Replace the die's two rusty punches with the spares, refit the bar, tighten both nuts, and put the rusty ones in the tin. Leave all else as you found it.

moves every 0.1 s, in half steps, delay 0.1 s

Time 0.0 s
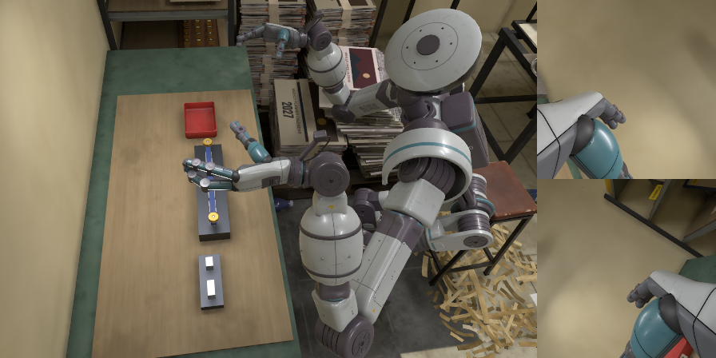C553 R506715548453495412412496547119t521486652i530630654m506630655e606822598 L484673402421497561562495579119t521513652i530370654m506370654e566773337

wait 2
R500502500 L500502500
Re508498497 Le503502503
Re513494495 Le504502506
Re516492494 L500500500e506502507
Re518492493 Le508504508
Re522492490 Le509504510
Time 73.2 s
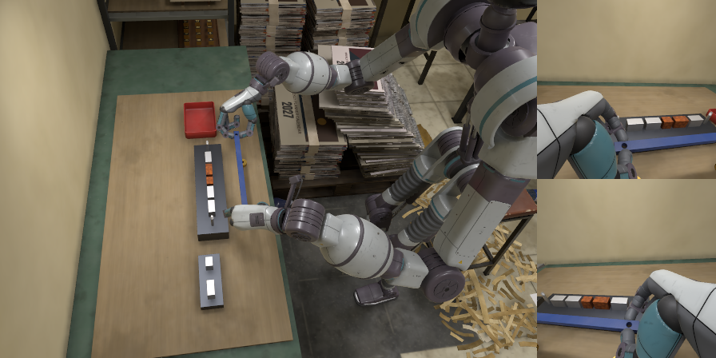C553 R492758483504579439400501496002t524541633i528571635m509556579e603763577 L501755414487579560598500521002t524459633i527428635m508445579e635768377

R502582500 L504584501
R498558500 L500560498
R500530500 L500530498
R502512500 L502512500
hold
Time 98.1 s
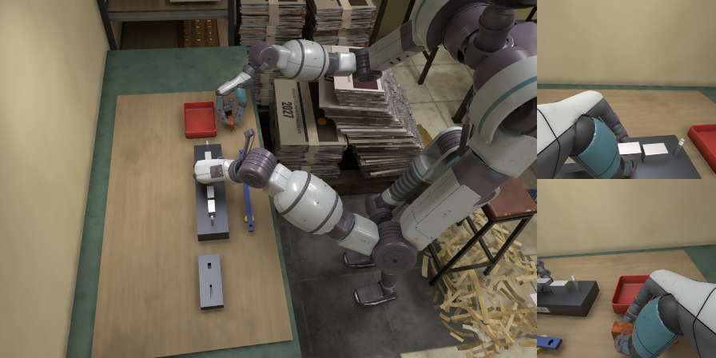C553 R484772519505579438400503497005t524539653i524573655m509556578e612759591 L470760456485580558597500525005t522460652i524426655m509444578e605762394

Rt500504499i500496499 L500502500
R502500500498500500500t500499500i500501500 L500506500
L500510500
R500498500500500500500t500499500 L500510498t502488497i501513496
R500486500502500500500t500499500i500501500 L500506498498500500500t501496499i501504499
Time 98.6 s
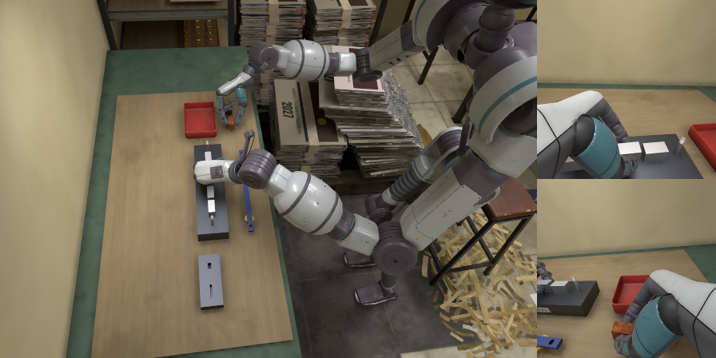C553 R484772519505578438400504497008t523537653i524575655m509556578e612759591 L470762456485580558597500525005t522460653i524426655m509444578e605763394

R500470500t500497500i499503500 Lt500501500i500499500
R500444498t500494500i499508500m500499503e481492503 L500500500
R502424490t499498500i499504500m500499506 L500498500i500499500
R511422465i500503500m500497507 L500488500502500500500t500501500i500499500
R520436437t499502500m500500508 L500476500t501503500i500497500
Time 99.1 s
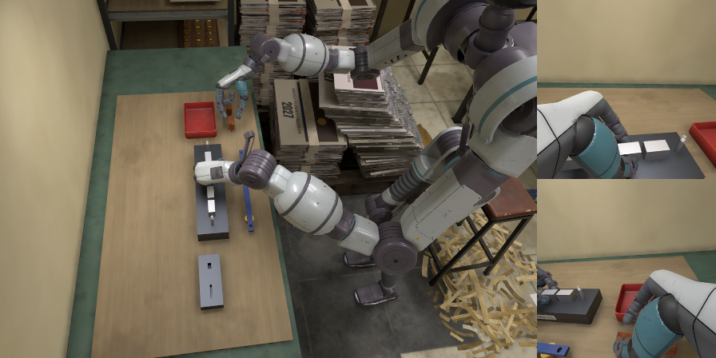C553 R484761518504579438400503497015t523532653i523581655m509555581e609757592 L470762455486580558597500525008t522462653i524424655m509444578e605763394

R529464410500498500500m500500505 L503454496t500506500i499494500m500501504
R534486396500498502500t499501500m500500503 L508438487t500502500i499497500m500502508
R536502395500498502500m500500503 L527446462t499501500i499498500m500502509
R533510400500498502500 L548468438t499498501m500501508
R524536427m500500503 L562486420502502498500m500500506
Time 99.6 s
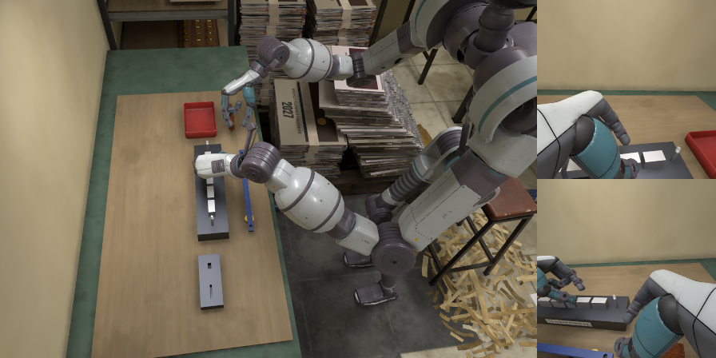C553 R492753494504579438400502496012t522534653i523582655m509553590e605762581 L474750451485580558597500525013t522466653i523419655m509446586e606761388

R514562458m499501503 L564496418502504498500t500499500m500500503
R505562485500498500500 L562498420m500500503
R500542498 L561500422
R498520500 L562500420502504500500
L562502418
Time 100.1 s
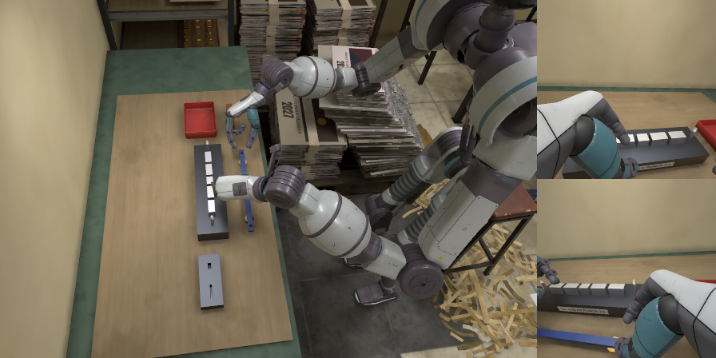C553 R495764486505579439400502495013t521535653i523582655m508554593e609766577 L489749432486580559597500524012t521465653i523419655m509446592e620762375

R500500498 L562508418
L557520425500502498500
L537544452
L517560477
L505558495
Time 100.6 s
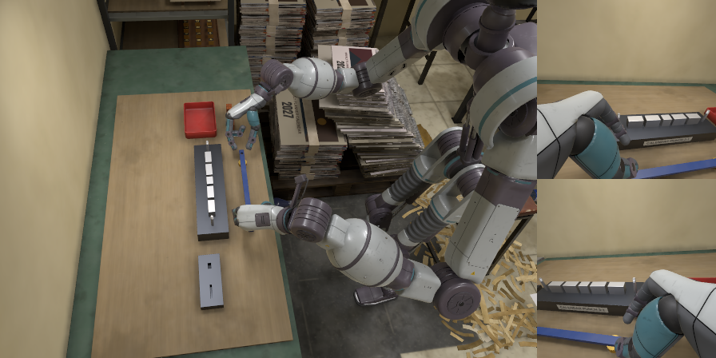C553 R495765486505579439400502495013t521535653i523582655m508555593e609766577 L504753413487579560598500522012t522465653i523419655m509446592e638761363

L500538498
L500516500
hold
hold
hold
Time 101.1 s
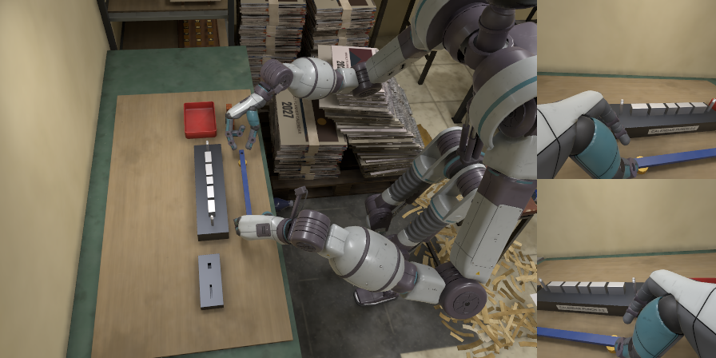C553 R495765486505579439400502495013t521535653i523582655m508555593e609766577 L504762412488579560598499521012t522465653i523419655m509446592e642762364

R500510500 L500510502
R500520500t500501500i500498500 L500520502t500499500i500502500
R502534500t500504500i500495500 L502538500t500496500i501506500
R500542502500500502500i500495500 L502544500502500502500
R500540502t500504500i501494500 L502540500t500496500i501506500
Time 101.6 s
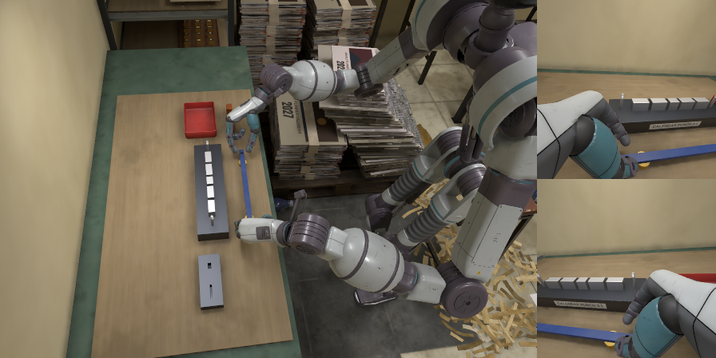C553 R495770486505579439400502495009t522537653i523579655m508555593e611766577 L504768412488579560598499521008t522463653i524422655m509446592e644763364

R500526500t500504500i501494500 L500528500t500496500i501506500
R500512500t500504500i501494500 L500514500i500505500
Ri500494500 Lt500499500i500503499
Rt500505499i501494498m500500499 Lt500492498i501509497m500500498
Rt501511496i502488495m501499496 Lt501485495i502515494m500501496
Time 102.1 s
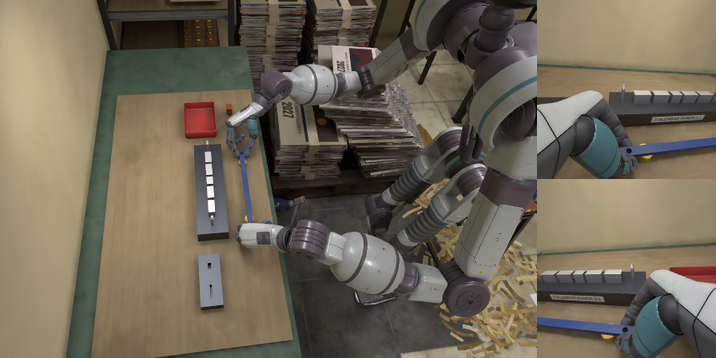C553 R495775486504579439400501495003t522540654i524573656m508555593e614767577 L504772412487579560598500521003t522461653i524427655m509446592e646764366

Rt501517494i503483493 Lt502483494i503516494
Ri502484494m500500496 Lt501482495i503517494m500500496
R500498500t501517495i502483494m500500496 L500498500m500500496
R500490500m500500496 L500488500t501483495m500500496
R500476500i503483494m500500496 L500476500m500500496
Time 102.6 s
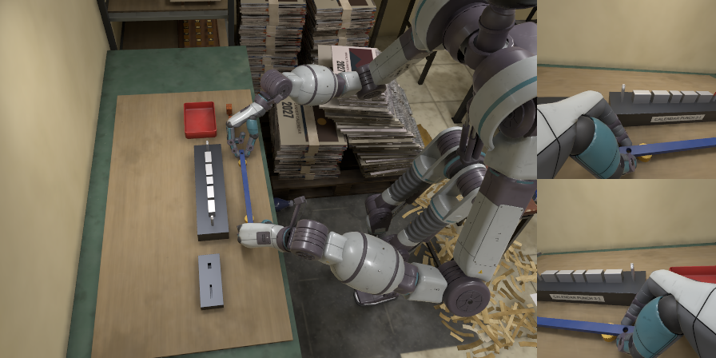C553 R495775486504579439400501495001t521541653i524571655m509554587e614767576 L505772413487579560598500521001t521459653i524428655m509447586e646764366

R500450500 L498450500
R502430500m500500496 L500430500m500500496
R498410502 L496410499
R490406500t502517495m500500496 L488408498
R460426495e436482482 L460426495m500499498
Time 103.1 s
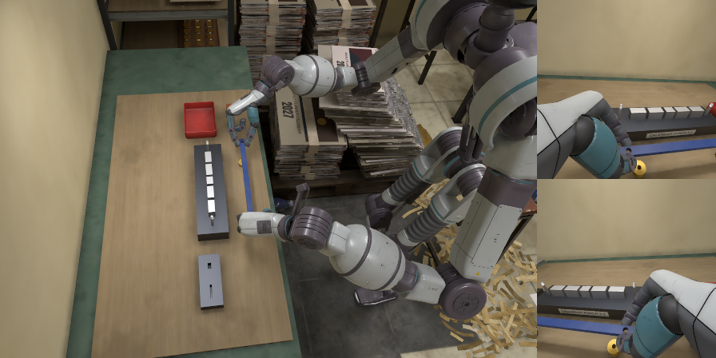C553 R494756486504579438400501495001t521541653i524571655m509554581e605764577 L504754413486579560598500522001t521459653i524428655m509447581e639761362

R428454491e426482470 L429454489
R405480488m500502498e421480467 L407482487
R400494489 L401496487t503483495m500498499
R410506491 L410506489
R428510493 L428510491
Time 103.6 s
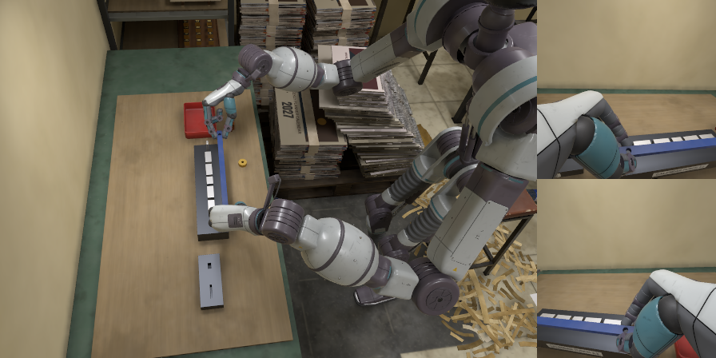C553 R474751483505579439400502495002t521541653i524571655m509556578e589760571 L484748410488579561598499521002t521459653i524428655m509445579e622756363

R460518497 L462520495
R486522499 L488522498
L502516500
R504504501
hold
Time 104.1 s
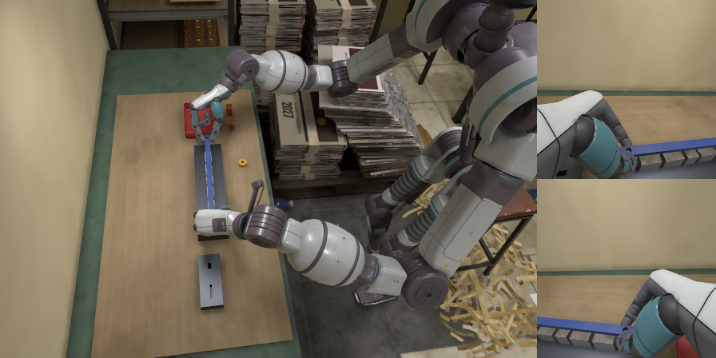C553 R467755483504579439400501495002t521541653i524571655m509556578e584758567 L477752409487579561598500521002t522459653i524428655m509444578e615755366

hold
hold
hold
R500502500 L500500500
R498506500498498500500 L500502500
R498508500 L500506500
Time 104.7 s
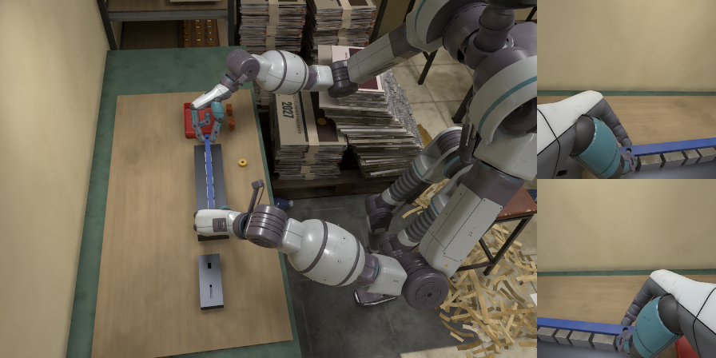C553 R467755483504579439400501495002t521541653i524571655m509556578e584758567 L477752409487579560598500521002t522459653i524428655m509444578e615755366

R500508500 L500508500
R502508500 L502510500
R502510500 L502510500
R500508500 L502508500
L500502500
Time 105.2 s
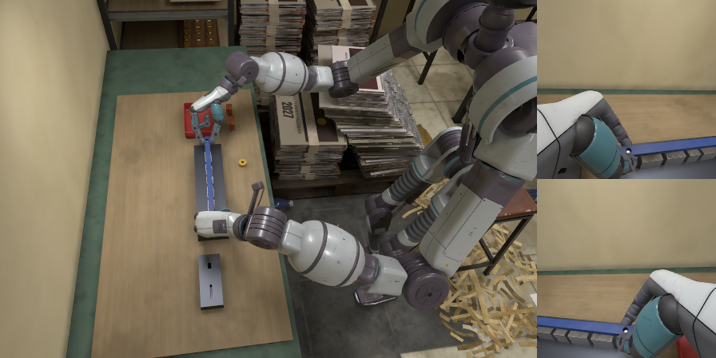C553 R467757483505578438400501494002t521541653i524571655m509556578e585759567 L477754409487579560598500521002t522459653i524428655m509444578e616756367

hold
hold
R502506500 L500506500
R502512500 L500514500
R500518500 L502518500
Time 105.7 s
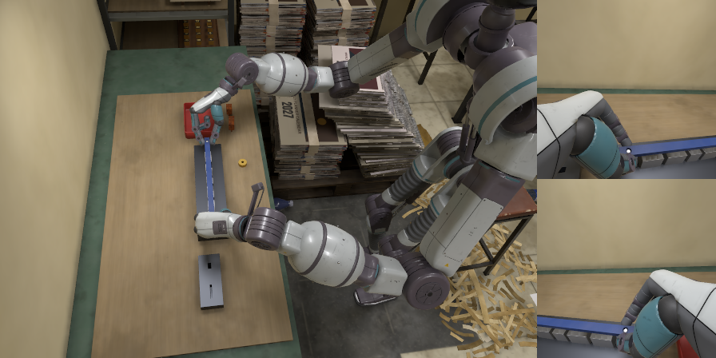C553 R467759483505578438400501494002t521541653i524571655m509556578e586759567 L477756409487579560598500521002t522459653i524428655m509444578e616756367

R498514500 L502514500
R500508500t503517494 L500508500
hold
hold
R500500500
Li502516495
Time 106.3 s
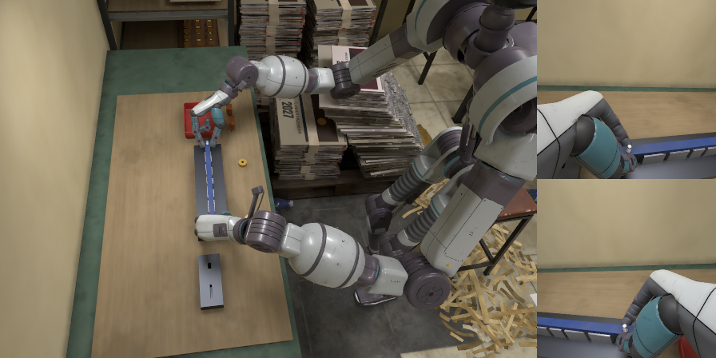C553 R467761483505578438400501494002t522541652i524571655m509556578e586760567 L477758409487579560598500521002t522459653i524428655m509444578e617757367

Lt502490497i501506498m500500501
Lt500511503i498483503m500500502
Lt499533503i497458501m500502508
Lt498543501i497448498m500502510
Lt500544496i499462496m500502510
Li501480496m499500507
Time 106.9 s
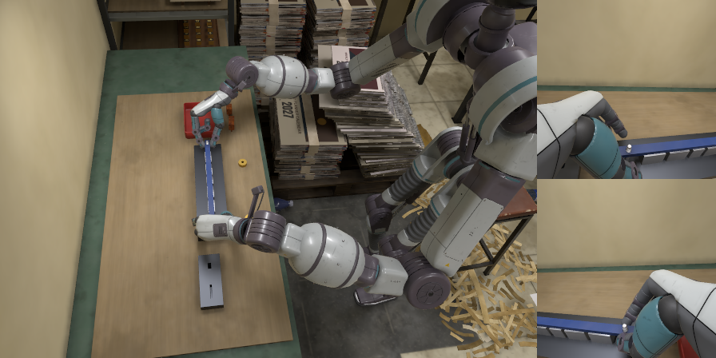C553 R467762483505578438400501494002t522541652i524571655m509556578e587760567 L477758409487579560598500521047t521485656i521391657m509446586e617757367

Lt501514497i501493498
Lt500506499
hold
R500500500t502516495i502484494
Rt502512497i501491497m500499501
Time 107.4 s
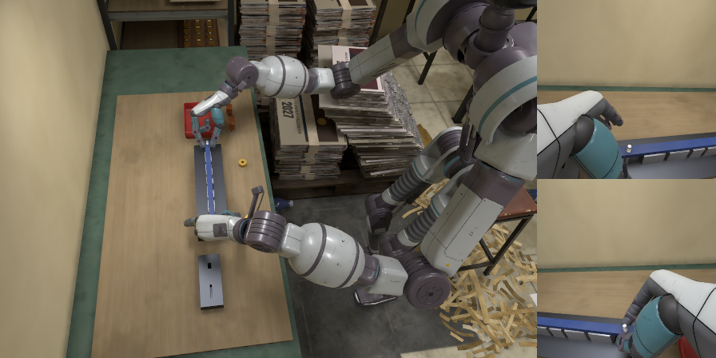C553 R467762482505578438400501494002t522541652i524571655m509556578e586760567 L477758409487579560598500521084t521514652i522373654m508446592e617757367

Rt501497502i499513503m500499503
Rt499468504i497534503m500499504
Rt498458502i497544501m500497509
Rt500453497i499544495m500499510
Ri500528494
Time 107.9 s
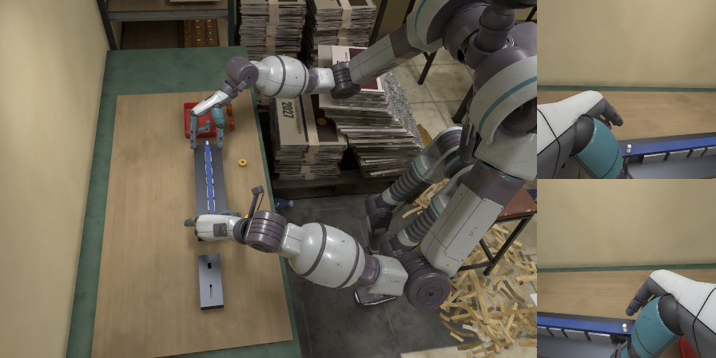C553 R467762483505578438400501494052t520509656i521609658m509553585e587760567 L477758409487579560598500521084t521514652i522373654m508446592e617757367

Rt501484496m500501506
Ri500508498
hold
Rt500501500i500499500 Lt500498501i499501500
R500492500t500509501i500493501 L500492500t500495501i499504501
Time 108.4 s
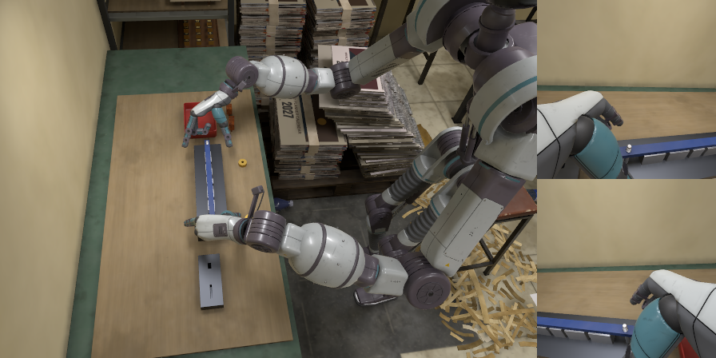C553 R467762482505578438400501494084t521487652i522629653m509554593e586760567 L477758409487579560598500521084t521514652i522373654m508446592e617757367

R500478500t500513501i500490501 L500478500t500492501i499507501
R504460499504498501500t500514501i500490501 L504460503498498500500t500490501i500507500
R513448498506496501500t500512500i500490500 L511448506494494497500t500489500i500508499
R523454494513490505500t500511500i500490500 L522456512487490493500t500489500
R534474492523482508500t500510499i500489499 L533474518478482488500t500489500i500506499
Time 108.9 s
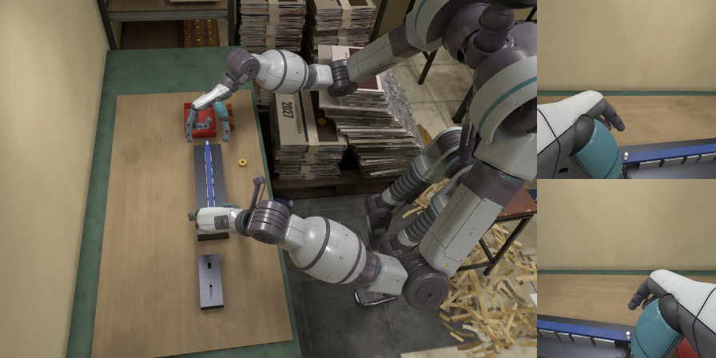C553 R468753482505580440400501492059t522504653i522613655m509554593e584758567 L478750410486580558597499524063t521500653i521387655m508446592e615755366

R543490488529478509500t500510494i500489494 L541490522472478485500t500490500i500507500
R545496488531476510500t502512486i501489489 L542494524470476484500t500490495i500510496
R545496486531476510500t502511482i502490484 L542496524470476486500t501489489i501511491
R547496486531474510500i503491486 L542496524470476484500t502490485i502510486
R549498487531476510500t500506493i502491492 L544498525470476484500t502494488i503509485
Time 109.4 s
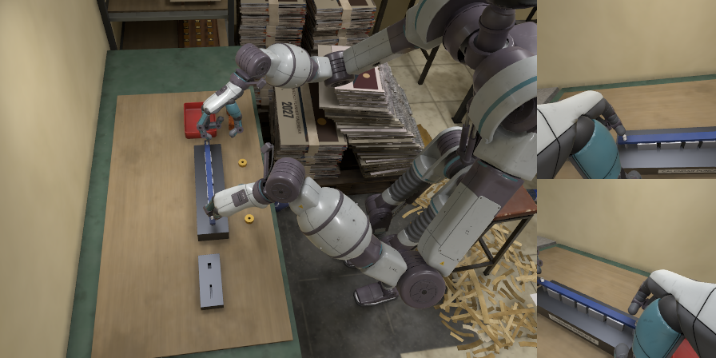C553 R480751480506593465404496472031t524523637i523594640m509554593e580753574 L489748415487593534589496545038t522482646i522401648m508446592e613755367

R547498487531476510500t500507498i501497497 L542498526470476484500t502494490i503509490
R545502486531476510500t500504499i500497499 L540502526470478484500t501493494i502508495
R541508487531476510500t500501500i500497500 L536506523469478482500t500495496i500503498
R537522489525478507500 L533522520472480485500i500503499
R532538492520484504500t500502500 L527538517480484488500
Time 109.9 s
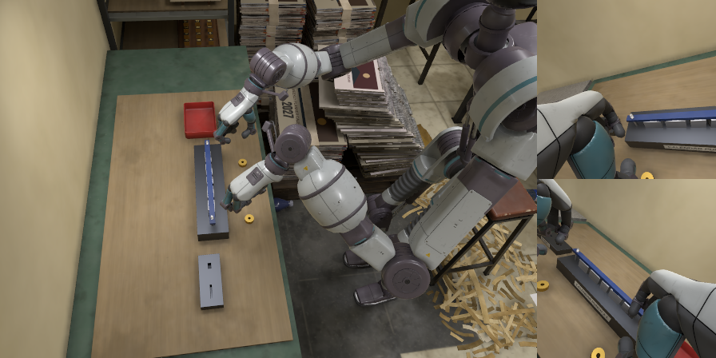C553 R491752478501600493413498451022t524528633i525587635m509554593e576748578 L500749419495600508577499564023t524473633i525413635m508446592e605753372

R523562494512490502500i500498499m500500499 L520564512489490492500t500499500e511512508
R511578496t501506498i501495498m500500497 L511580506
R502574498t501500500i500499500m500501500 L506578501498500498500t500497499i500503499m500500499
R500554498t501500500i500502501m500500501 L502556500t500499500i500501500m500500501
R498528500t500499501 L500528500t500499500i500501500m501500500
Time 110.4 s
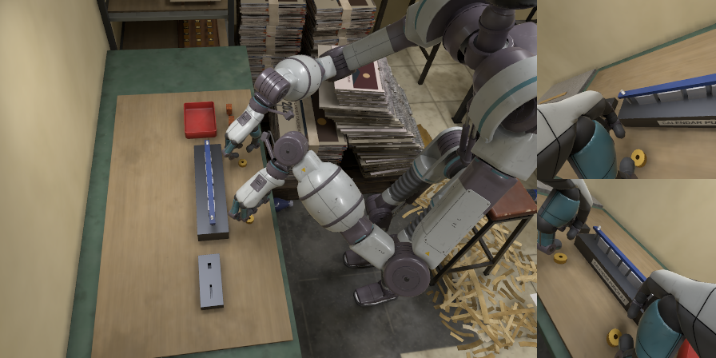C553 R495769477500600500416500446017t524531633i526583634m509554592e580750579 L504766421499600500573500568020t524471633i525415635m508446592e608757375

Lt500499501i500499501m500500501
hold
R500500500
hold
hold
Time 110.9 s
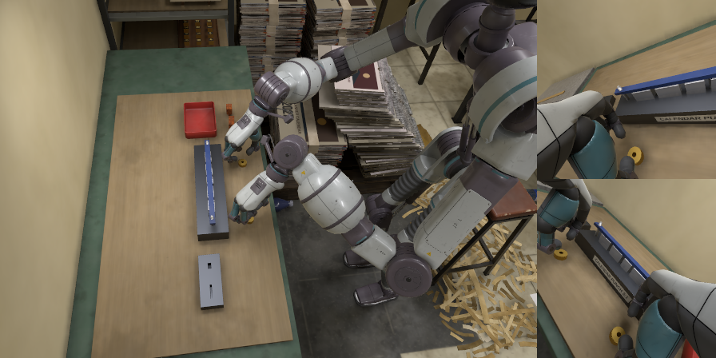C553 R495771477500600500416500446018t524531634i526586635m509554593e582751579 L504768421499600500573500568019t524469634i525415635m508446593e610758375

R500508500 L500510500
R500520500 L500520498
R502536500 L500536498
R500544500t500502500i500498500 L500544498500500502500t500498500i500502500e519506495
R500540500500500502500t499505500i500495500 L500540498t500495500i500505500
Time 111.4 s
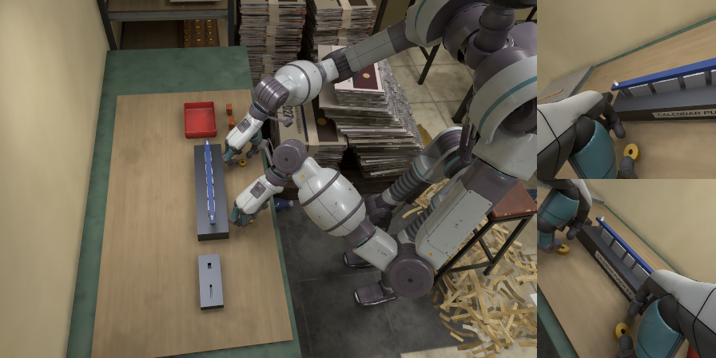C553 R495776477500600500416500446018t524531634i526586635m509554593e583752579 L504773421499600500573500568019t524469634i525415635m508446593e612759375

R500528500t500505500 L500528498
R500514500t500500499i501495500 L500514500i501505500
Rt500497500i500495500 Lt500503500i501505500
Rt500498500i500499500 Li501505500
Rt501503499i501496499m500500497 Lt500499499i500503499m500500499
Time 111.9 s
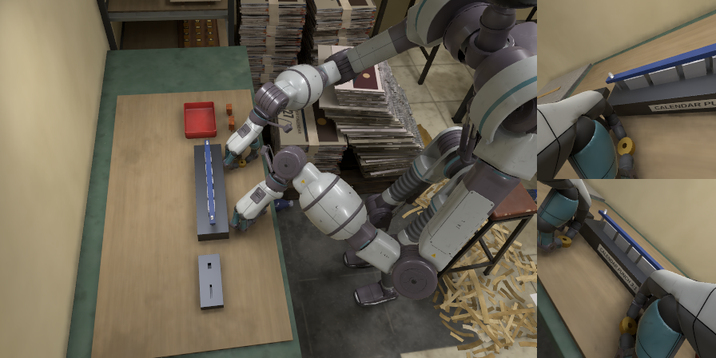C553 R495781477499600499416499446014t524533633i526580635m509554593e586754579 L503778420498600500573501568013t524467634i526421635m508446593e615759375

Rt501508497i501493497m500499496 Lt501493497i501505497m501500496
Rt501510497i502491497 Lt501490496i501507496
Rm500500496 L502502502t501492497i501507497m500500496
Ri501492498m500500496 Lt500492498i501509498m500500496
R500500500t501509497m500500496 Lt500494499i501507499m500500496
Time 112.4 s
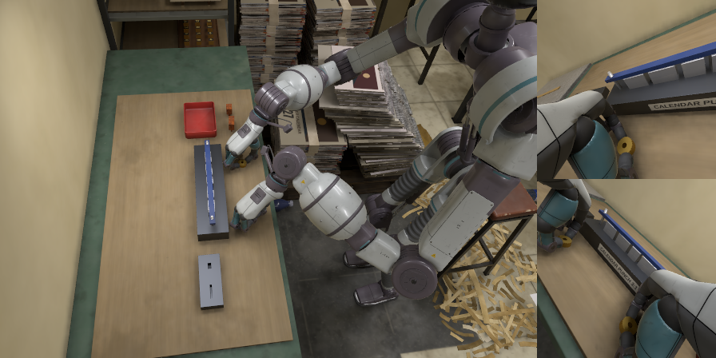C553 R495781477499600499416499446010t525536632i527578634m509554588e586754579 L504778420498600500573501568010t524464632i526422634m509446588e615760375

R500492500i501491497m500500496 L500490500t500496499i501505499m500500496
R500480502m500500496 L500480500t501495498i501506498m500500496
R500454502 L498456500t501496498i501505497m500500496
R500430500m500500496 L498436502t501498499i501504498m500500496
R500410500 L500414500m500500497e462478497
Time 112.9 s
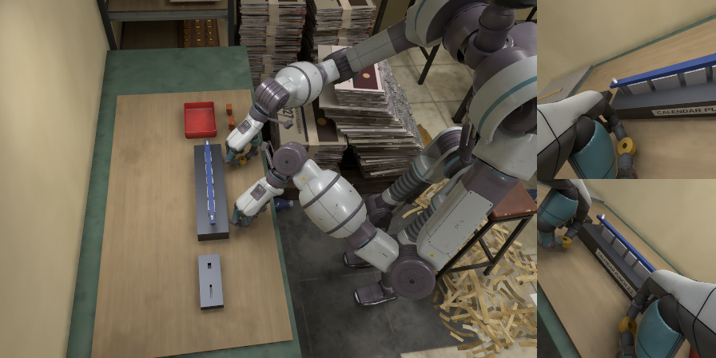C553 R495775477499600499416499446009t525536632i526578635m509554582e585753580 L503772421498600500573501568010t524465633i526422635m509446582e613759375

R500406500 L496404499t500497499m500499498e452472497
R487410502m500502499 L483404493500498500500t500496498i501506498m500498498e443468499
R475424501500496498500 L466414485500496498500t500495498i501507497e438466505
R465448504500484498500 L440440474498494498500t500494498e439464509
R458468504500470500500 L419466466500490498500t500493497i501508496e441464513
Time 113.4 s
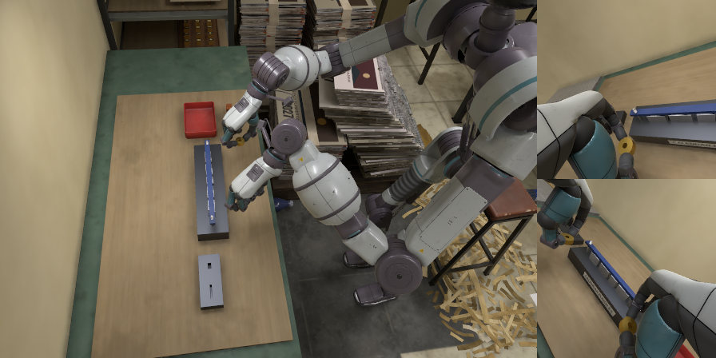C553 R492753478499600499417499444010t525536632i526578635m509556579e574746578 L499749419498600500572501569011t524465633i527422635m509444578e601752375

R450484509500464500500 L409488463500488500500t500492497i501509496e446468514
R443492510500464500500 L411502463500488500500t501492497e455472514
R437494509498464500500 L430524471500492502500t501491497i502510497
R435498508498464500500 L455544479
R437502509500464500500 L481548490
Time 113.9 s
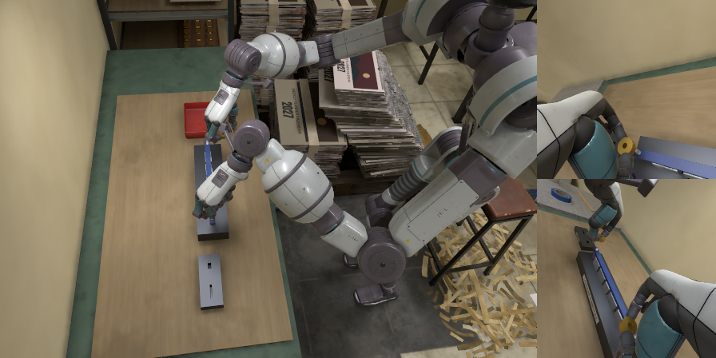C553 R478749480500600499439500421010t525536632i526578635m509556579e565737578 L478749410500600501566500575011t524464633i527423635m509444578e588744378

R442504507500466502500 L494532497
R454520506500474502500 L500516500
R471540505500484500500 L502510500500498502500
R487542502 L500502500
R496530501
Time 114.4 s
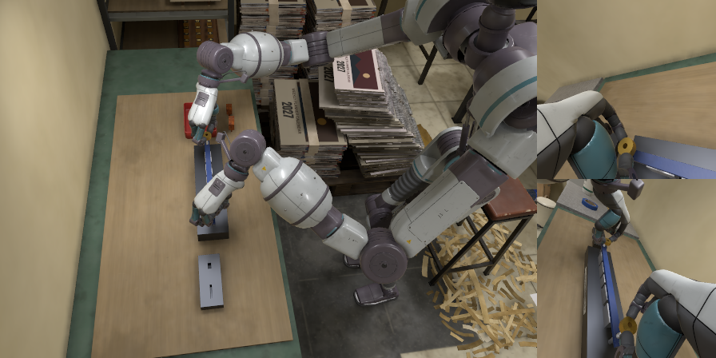C553 R466755481500600500459500409010t525536632i526578635m509556579e557732573 L477756410499600500565501576011t524464633i527423635m509444578e590746379

R500516500500500502500t500508498m500500499
hold
hold
R502500500
hold
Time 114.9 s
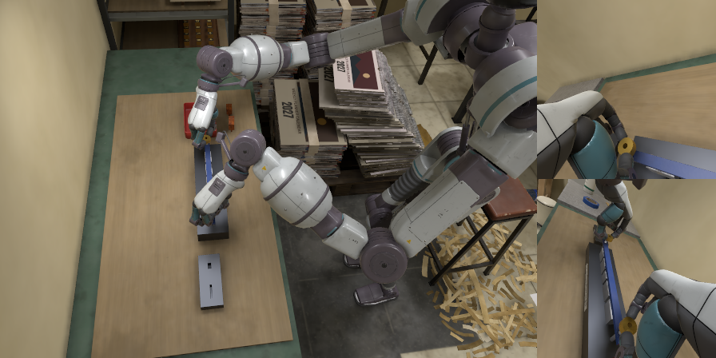C553 R466758481500600499459499409010t524536633i526578635m509556578e558733573 L477755410498600500565501576011t524464633i527423635m509444578e590746379

R502500502 L504500499
R501500504 L506498499
R501502504 L506500499
R502506502 L502504500
R500508500 L500510500
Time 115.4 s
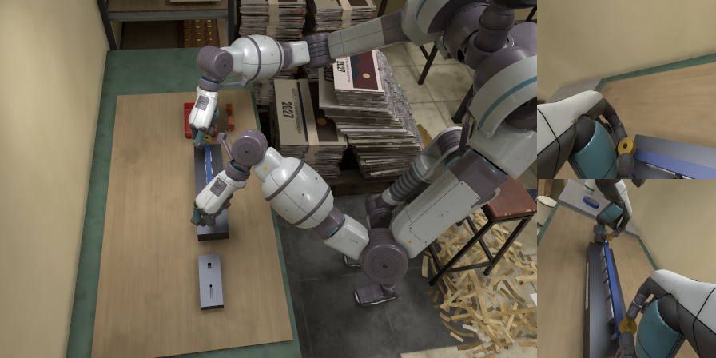C553 R466759482500600499459499409010t524536633i526578635m509556578e559734574 L478755410498600500565501576011t524464633i527423635m509444578e591747379

R500510500 L500512500
R500510500 L500510500
R500508500 L500506500
L500504500
hold
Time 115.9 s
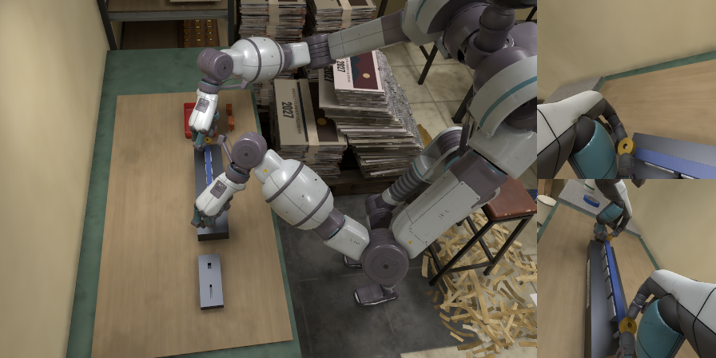C553 R466761482500600499459499409010t524536633i526578635m509556578e559734574 L478758409498600500565501576011t524465633i527423635m509444578e591747379

hold
R502500500500540500500t501513495i503487494m500500501e528540483 L500500500500540498500t502490496i501510495
R502500500500580498500t501515494i503485492e546562474 L498500500498580498500
R504500501500600500500t501516493i503483492 L500500500500600500500
R504500501500604500500 L500500502502604500500t502489496i502511495e542466408
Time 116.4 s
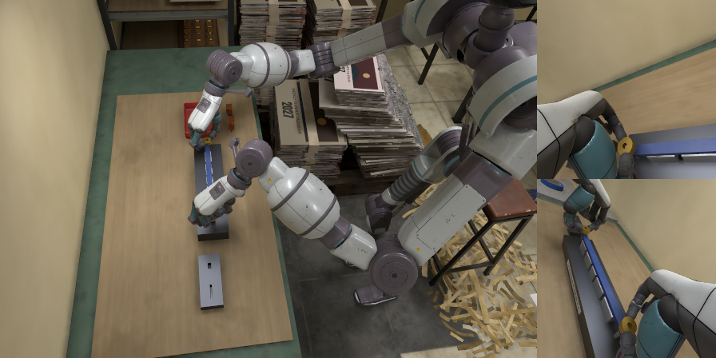C553 R466761482501600499430500429010t523536633i527578635m509556579e564741571 L477758409499600499588501548011t525464633i526423635m509444578e595746372

R504500501500604500500t503516494m500500499 L502500502502606500500t501488496i502513494
R502500500500602500500 L502500502504604501500i503515493
R502500498502600500500 L502500502504600501500t501488495i503515493
R502500498502598498500i502485493 L504500503504596501500
R502500498502594498500t502514495i502487494 L504500503502594498500t501490496i502514494
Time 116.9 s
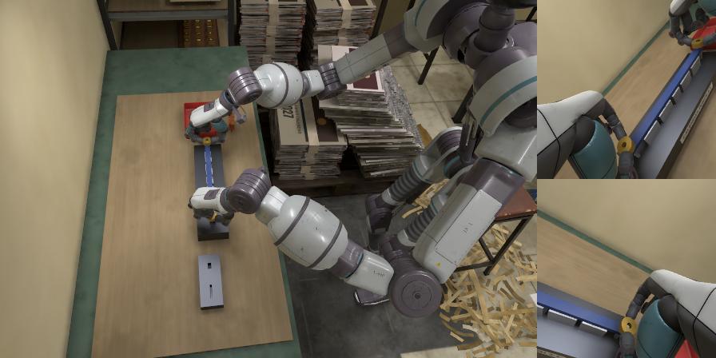C553 R467761483500600498401500512010t524536633i527577635m509556578e570752556 L476758410499600499591501460010t524462633i526421636m509444578e600735353

R502500498502572498500t501507498i501494498 L504500503502574498500t501496498i501507497e472460485
R502500498504542499500t500500499i501500500 L504498503502544500500t500501500i500501500
R502500500504492499500t501500500i500501500 L504500503502492500500e507524516
R500502500502440500500t501499500i500501500 L503500505502440498500t500501500i500501500e530574546
R500502502502408500500 L503504505500410498500t500502500i500500499e537580552
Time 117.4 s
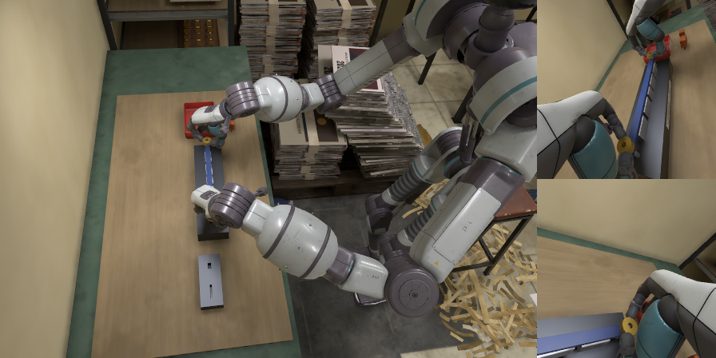C553 R467761482500600499410500543012t523535633i527579636m509556578e569754541 L476758410499600500574501433011t524463633i526419636m509444578e596729351

R500500502500400500500t500497500i500501500 L502502502500400500500t500503500i500499499
R498498500498398502500t500493501i500505499m500499502 L498500500498398502500t501507502i500495499m500501502
R499502496498394502500t500495500i499507499m500499507 L500504500498394502500t501507501m500502508
R498500498498390500500t500503500i499500500m500499514 L500500500498392502500t500498500i500502500m500502514
R496498499498392500500t500506499i499500500 L502498502498394502500t499494499
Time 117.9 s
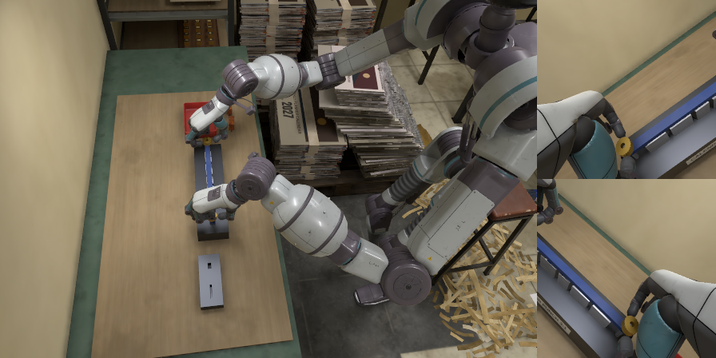C553 R467761482499600501411500455021t524529634i526586635m509554583e569748564 L477758410499600501599501516020t525471634i526414635m509446583e600745365

R496498501496398499500i499500500 L500498502498396500500t499494499i500505500
R496500499496422499500t500504500i500502500 L502502502498420500500t500500499i501505500
R496500497496454499500t500502500 L500500500496452499500t501499499i500502499
R499500496496480499500 L503500496496480499500t501494497i501506497m500500497
R499498496498496500500t500497500i500499500 L502498498498496500500t502487495i502511494m500501496
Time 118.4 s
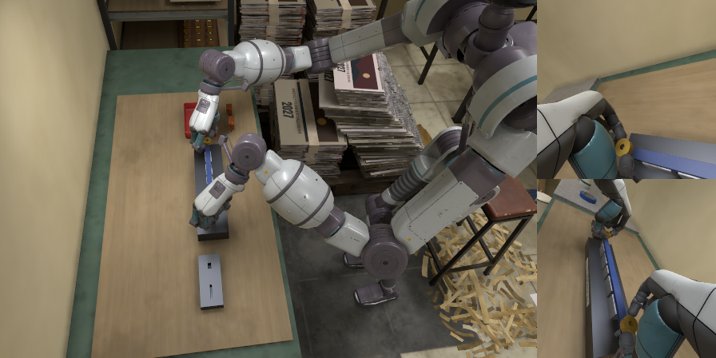C553 R467762482499600500458500409013t524536634i525585635m509554592e561737572 L477758410498600501567500574013t524467633i526421635m509446592e593751384

R498498498500530498500t501502498i501495498m500500499 L500500500498530500500t502485494i502513494
R500500500500568498500t501509496i501489496m500500496 L498500500498568500500m500500496e529488430
R504502501498594500500t502515494i503485494 L498500500500592500500t501484494i502514494m500500496
R504500499500602500500t502514494m500500496 L500500500500600500500m500500496
R503500496500604500500t503515495i502488496m500500496 L498500500502604498500i503515494m500500496
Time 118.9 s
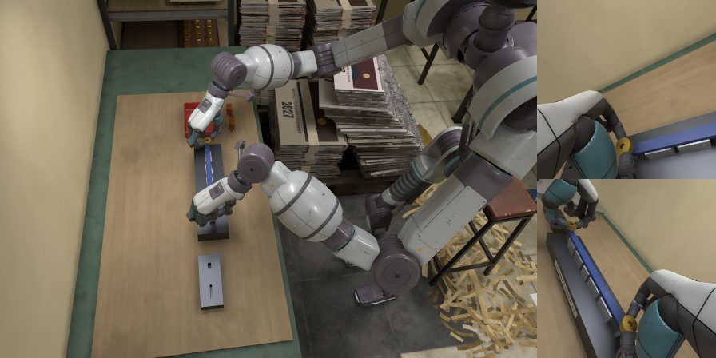C553 R466762483500600499420500440009t523537632i527579633m509554589e565742571 L477758410499600499594502535009t524464632i526422634m509446586e597749374

R503500496500604500500m500500496 L498500500502604498500
R503500496502604500500t503515494m500500496 L500502500504604499500i503515493m500500496
R501500496502604498500m500500496 L500502500504602499500
R501500496504602499500t503513494i502490495 L500502500502598498500t502487495i502514494m500499498
R501500496504578501500t502506498i501495498m500500499 L500502500502576498500t501494498i501507498m500499500
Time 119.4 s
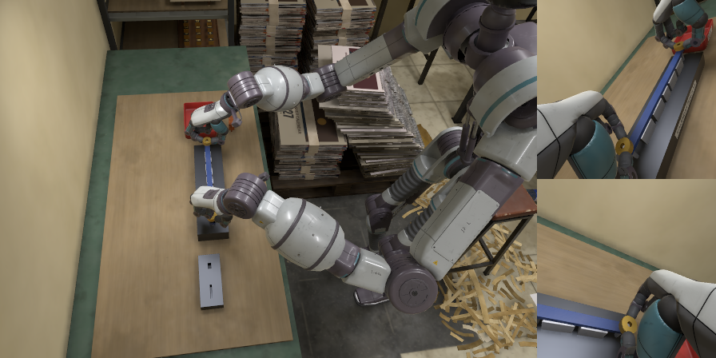C553 R467761483500600497404501527009t522537633i526578634m509555583e569752553 L476758411498600499584501446009t524463633i527421635m509446581e599738357

R498500498504546501500t501500500i500501500m500500502 L500502502502544498500t500501500i500501500m500500502
R498500500504492499500t501500500 L500502502502492498500i500499500e504524523
R496500499504440499500t501500500i500501500m500500502 L500502502500442498500t500501500e526552533
R496500501502408500500t501499500i500501500 L502504502500410498500t500501500i500499500
R498500502500398502500t501498500i500502500 L500498502500398500500t500502500i500499500
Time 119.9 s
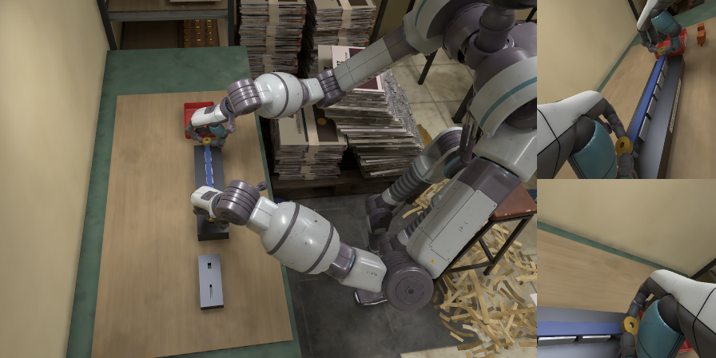C553 R467761482500600500404500527011t523535633i526580634m509555584e568753547 L476758410499600500584501446011t524464633i526419636m509446582e597739359

R498500502498394502500t500496500i500504500 L500498502500394502500t500506500i499495499m500500502
R498500502498392500500i499503500 L500500502498392502500t500506500i499494499m500500506
R496498501498392500500t501502500i500499501m500500509 L500500502498390502500t501501500i500503500m500499510
R496500499496394501500t501505500i500497501 L500498502498394502500t501500500i500504500
R496498499496398501500i500496501 L502500500498398500500
